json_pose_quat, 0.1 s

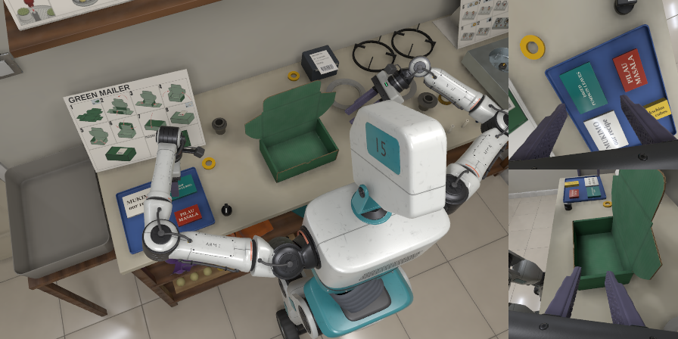R 444 -184 186, 3 75 -66, 97 -18 -16, 41. L 472 449 110, 4 13 -99, -97 26 -1, 91. Base. Camera -202 395 1280, 46 -16 -87, -36 -93 -2
{"right": {"position": [0.444, -0.184, 0.186], "rotation": [0.314, -0.722, -0.557, -0.265], "gripper": 0.041}, "left": {"position": [0.472, 0.449, 0.110], "rotation": [0.054, -0.608, 0.791, 0.038], "gripper": 0.091}, "base": [0.000, 0.000, 0.000]}

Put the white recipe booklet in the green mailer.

{"right": {"position": [0.484, -0.200, 0.203], "rotation": [0.327, -0.677, -0.597, -0.279]}, "left": {"position": [0.481, 0.511, 0.105], "rotation": [0.052, -0.668, 0.740, 0.047]}}
